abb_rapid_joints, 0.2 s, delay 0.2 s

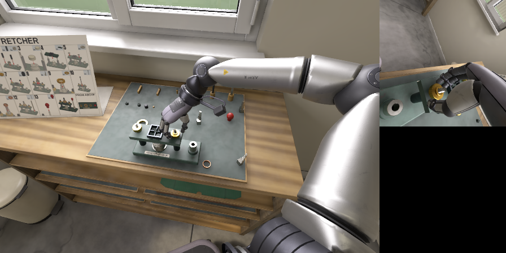R joints 131 52 46 107 144 55 117, 435 -99 924, 0 -1 -100, -3 100 -1, 29, tips 13 19 104, 20 61 106, 5 61 106, -8 36 47. Torso joints 683. Base. Head -20 51. Camera 121 -28 1349, 59 -21 -78, -34 -94 0
MoveAbsJ [131.5,52.2,46.5,107.3,144.1,54.6,116.9], vmax, fine, tool0;
g_MoveTo 28.9;
Set_thumb [12.7,19.3,104.3];
Set_index [19.9,61.2,105.6];
Set_middle [5.2,60.6,106.1];
Set_ring [-8.3,35.8,46.7];
Set_torso [682.5];
Set_base [0.0,0.0,0.0];
Set_head [-20.1,51.3];

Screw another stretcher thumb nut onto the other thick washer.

MoveAbsJ [117.1,37.1,58.6,86.8,148.1,89.4,71.0], vmax, fine, tool0;
g_MoveTo 34.0;
Set_thumb [12.8,17.0,104.3];
Set_index [20.0,62.7,105.7];
Set_middle [5.3,63.6,105.1];
Set_ring [-8.3,33.6,54.0];
Set_base [0.2,0.2,0.0];
